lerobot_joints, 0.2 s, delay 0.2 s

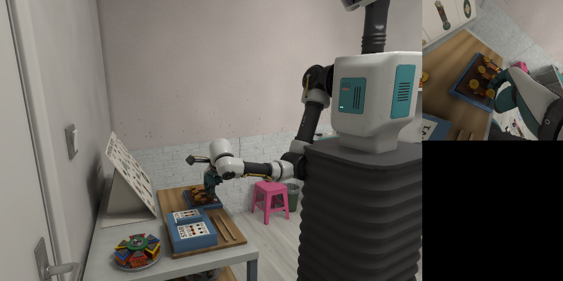R joints 18 -5 87 -44 -110 92, 422 -301 61, 1 0 -100, -23 -97 0, 18, tips 14 30 124, 24 63 125, 6 63 124, -10 42 56, -22 41 51. Torso joints 442. Base. Camera 832 555 493, -43 -88 -23, -90 44 -3
{"j1.pos": 17.8, "j2.pos": -5.4, "j3.pos": 87.2, "j4.pos": -43.8, "j5.pos": -109.7, "j6.pos": 91.9, "grip.pos": 19, "thumb_x.pos": 13.9, "thumb_y.pos": 29.8, "thumb_z.pos": 123.7, "index_x.pos": 23.7, "index_y.pos": 63.4, "index_z.pos": 125.3, "middle_x.pos": 6.5, "middle_y.pos": 62.7, "middle_z.pos": 124.3, "ring_x.pos": -9.9, "ring_y.pos": 42.2, "ring_z.pos": 56.2, "little_x.pos": -21.7, "little_y.pos": 41.3, "little_z.pos": 50.9, "t1.pos": 441.8, "forward.pos": 0.0, "left.pos": 0.0, "turn_left.pos": 0.0}

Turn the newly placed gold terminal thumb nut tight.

{"j1.pos": 18.8, "j2.pos": -5.4, "j3.pos": 86.1, "j4.pos": -43.8, "j5.pos": -111.1, "j6.pos": 94.0, "grip.pos": 31, "thumb_x.pos": 14.3, "thumb_y.pos": 23.1, "thumb_z.pos": 124.1, "index_x.pos": 23.8, "index_y.pos": 70.7, "index_z.pos": 125.4, "middle_x.pos": 6.5, "middle_y.pos": 70.4, "middle_z.pos": 124.6, "ring_x.pos": -9.8, "ring_y.pos": 41.4, "ring_z.pos": 57.3, "little_x.pos": -21.0, "little_y.pos": 40.5, "little_z.pos": 51.5, "t1.pos": 441.8, "forward.pos": 0.0, "left.pos": 0.2, "turn_left.pos": 0.0}
